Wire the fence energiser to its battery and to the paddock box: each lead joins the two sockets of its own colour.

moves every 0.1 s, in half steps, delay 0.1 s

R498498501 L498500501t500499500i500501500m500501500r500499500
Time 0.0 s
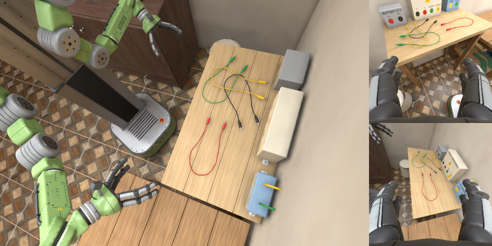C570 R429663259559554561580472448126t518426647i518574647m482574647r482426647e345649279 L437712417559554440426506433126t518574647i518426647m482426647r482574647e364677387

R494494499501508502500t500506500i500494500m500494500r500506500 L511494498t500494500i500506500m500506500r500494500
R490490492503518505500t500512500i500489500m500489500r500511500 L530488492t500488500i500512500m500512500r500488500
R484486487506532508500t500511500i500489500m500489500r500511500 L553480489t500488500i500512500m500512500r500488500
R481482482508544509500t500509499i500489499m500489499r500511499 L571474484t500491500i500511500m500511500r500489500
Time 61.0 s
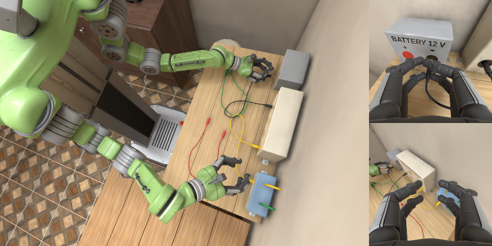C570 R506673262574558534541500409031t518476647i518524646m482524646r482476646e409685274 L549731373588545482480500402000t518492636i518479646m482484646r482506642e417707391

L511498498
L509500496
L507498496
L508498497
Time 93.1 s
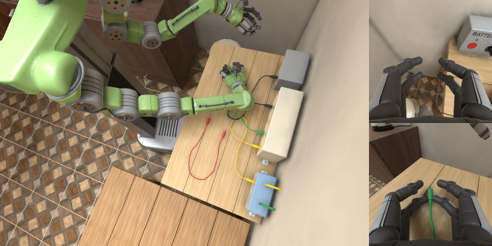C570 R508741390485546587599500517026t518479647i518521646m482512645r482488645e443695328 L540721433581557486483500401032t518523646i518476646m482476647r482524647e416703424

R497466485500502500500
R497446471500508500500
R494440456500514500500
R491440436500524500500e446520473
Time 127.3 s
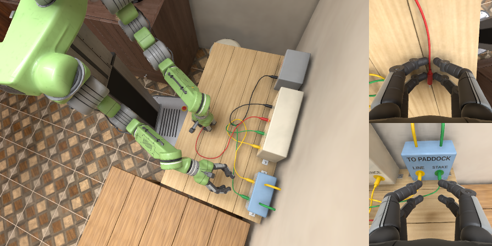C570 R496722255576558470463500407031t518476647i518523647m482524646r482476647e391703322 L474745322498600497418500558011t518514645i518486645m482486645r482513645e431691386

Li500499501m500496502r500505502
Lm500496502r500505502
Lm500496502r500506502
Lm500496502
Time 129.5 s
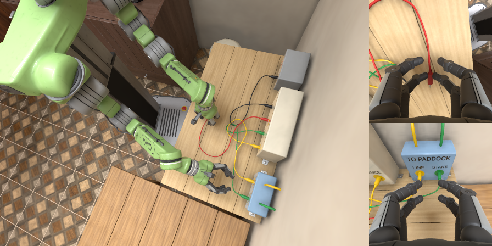C570 R496722255576558470463500407031t518476647i518523647m482524646r482476647e391703322 L480733329497600497426500568027t518521646i518478646m482488645r482511645e433687388

L562474571502538499500
L563480573502538499500
L565482572502538499500
L564486570500538500500e534486518
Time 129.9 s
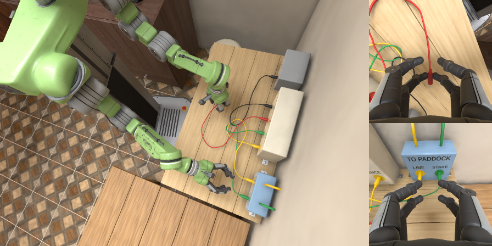C570 R496722255576558470463500407031t518476647i518523647m482524646r482476647e391703322 L492728341497600498445500583027t518521646i518478646m482488645r482511645e439685393

L562490571500538500500e532484519
Re502502499 L562494571502538499500e532484519
L563498573502538499500e535490520
L565498572502538499500
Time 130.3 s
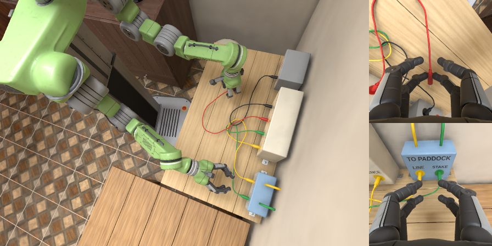C570 R496722255576558470463500407031t518476647i518523647m482524646r482476647e391702322 L507726358496600499473500596027t518521646i518478646m482488645r482511645e446682397

L565500572499538498500
L565504572499538498500
L564508570501538497500
L564512570502538499500
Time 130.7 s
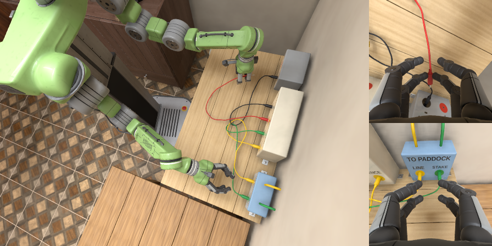C570 R496722255576558470463500407031t518476647i518523647m482524646r482476647e391703322 L522726373495600500501501600027t518521646i518478646m482488645r482511645e455681401

L563516569502536499500
L562522564501534497500
L562524557501532497500
L559522542501522497500
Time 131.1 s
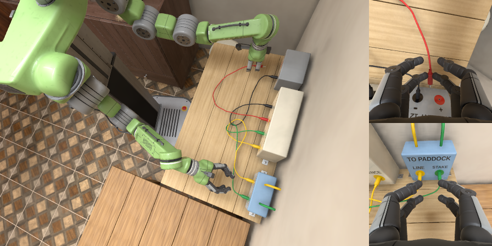C570 R496722255576558470463500407031t518476647i518523647m482524646r482476647e391703322 L536730387495600501527500596027t518521646i518478646m482488645r482511645e465681406

L554516524501512497500
L542510505
L529506497
L513502494
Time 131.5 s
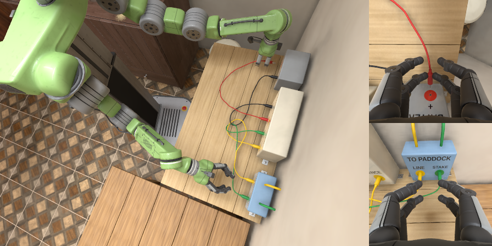C570 R496722256576558470463500407031t518476647i518523647m482524646r482476647e391703322 L548734393496600502538500593027t518521646i518478646m482488645r482511645e475677407

hold
L497498499
hold
hold
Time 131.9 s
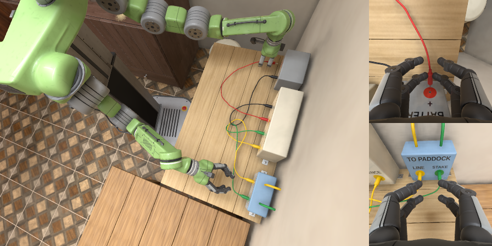C570 R496722255576558470463500407031t518476647i518523647m482524646r482476647e391703322 L550734392496600502538500593027t518521646i518478646m482488645r482511645e476675407

hold
hold
L497498499
hold
L496498501
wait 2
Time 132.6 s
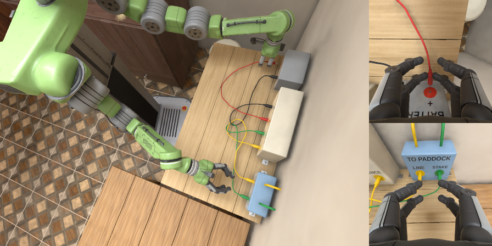C570 R496722256576558470463500407031t518476647i518523647m482524646r482476647e391703322 L550734392497600502538500593027t518521646i518478646m482488645r482511645e476675407

hold
L500498500
L503498498
L508498497
L508498497498502501500
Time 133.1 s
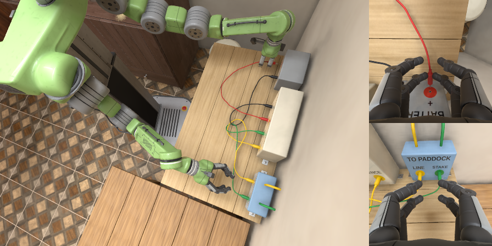C570 R496722256576558470463500407031t518476647i518523647m482524646r482476647e391703322 L550734392497600502538500593027t518521646i518478646m482488645r482511645e476675406

L508496497
L508496497499500498500
L508496497
L505500497
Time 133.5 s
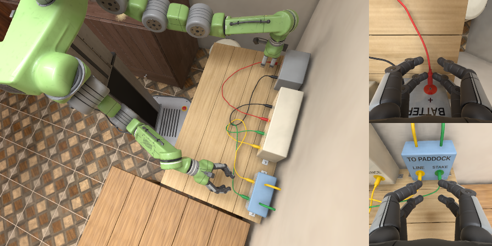C570 R496722256576558470463500407031t518476647i518523647m482524646r482476647e391703322 L553734391496600501538500592027t518521646i518478646m482488645r482511645e479671406

L506498498
L503498498
L506496498
L506498498
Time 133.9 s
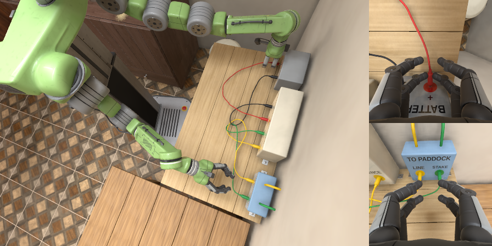C570 R496722256576558470463500407031t518476647i518523647m482524646r482476647e391703322 L554734390497600501538500592027t518521646i518478646m482488645r482511645e480669405

L506496498
hold
hold
hold
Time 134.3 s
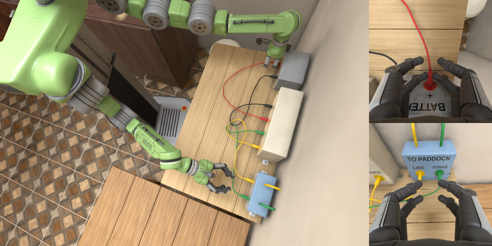C570 R496722256576558470463500407031t518476647i518523647m482524646r482476647e391703322 L555734390496600501538500592027t518521646i518478646m482488645r482511645e482667405

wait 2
L497498499m500507497r500493497
L496498501m500501500r500499500
L494498502t500501500i500499500m500499500r500501500
L491500504499500498500t500502500i500498500m500498500r500502500
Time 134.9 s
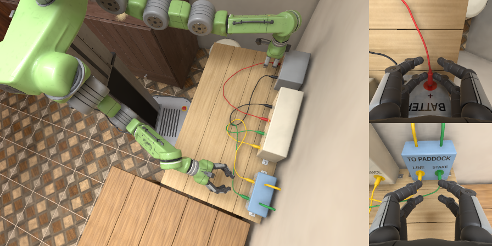C570 R496722256576558470463500407031t518476647i518523647m482524646r482476647e391703322 L555734390497600501538500592027t518521646i518478646m482487646r482512646e481668405

L488502503497500492500t500503500i500497500m500498500r500502500
L486504504496498491500t500503500i500496500m500497500r500502500
L487506506495496489500t500501500i500499500m500498500r500502500
L489504505495496489500t500499500i500501500m500498500r500502500
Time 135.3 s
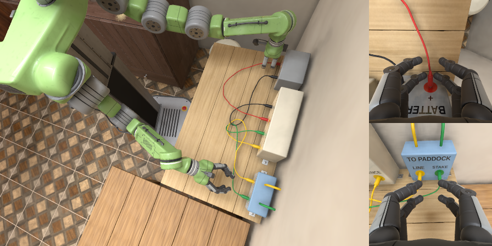C570 R496722255576558470463500407031t518476647i518523647m482524646r482476647e391703322 L554735390501600499538500593032t518524646i518476647m482485646r482514646e477674406

L492504503497498492500t500499500m500493500r500507500
Li500501500m500493501r500508501
Lm500494501
hold
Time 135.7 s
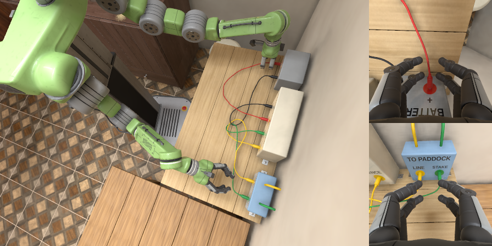C570 R496722256576558470463500407031t518476647i518523647m482524646r482476647e391703322 L553736391507600497536500593031t518523646i518476646m482480646r482520646e473680408

Lt500501500m500498500
Lr500501500
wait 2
Lt500497500i500503500m500509500r500491500
Lm500518493r500482493
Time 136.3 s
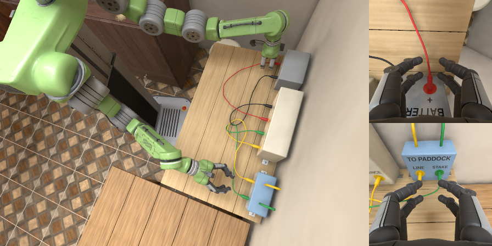C570 R496722256576558470463500407031t518476647i518523647m482524646r482476647e391703322 L553736391506600497536500593032t518524646i518476646m482476646r482523646e473680408

Li500502500m500518493r500482493
Lm500518492r500482492
Lm500517491r500483491
Lr500483491
